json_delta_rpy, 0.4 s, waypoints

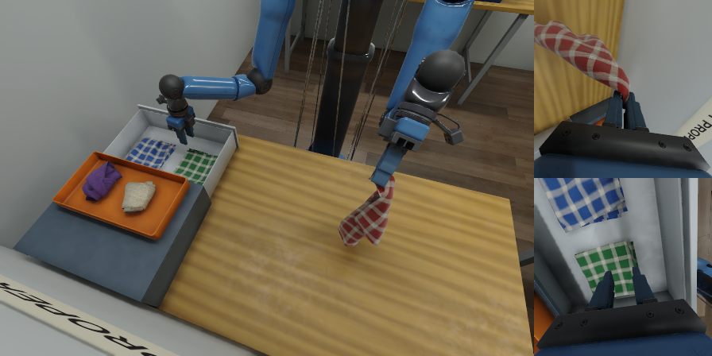R 404 -487 140, 7 -6 -100, -100 7 -7, 34. L 562 158 419, 72 -18 -67, 68 1 73, 10. Base. Camera 909 60 885, -49 -22 -84, -35 94 -4

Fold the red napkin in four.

{"right": {"position": {"x": 2.7, "y": 11.7, "z": 29.2}, "rotation": {"roll": -1.9, "pitch": -5.2, "yaw": -3.9}}, "left": {"position": {"x": -0.4, "y": 0.3, "z": 0.2}, "grip": 0.08}}
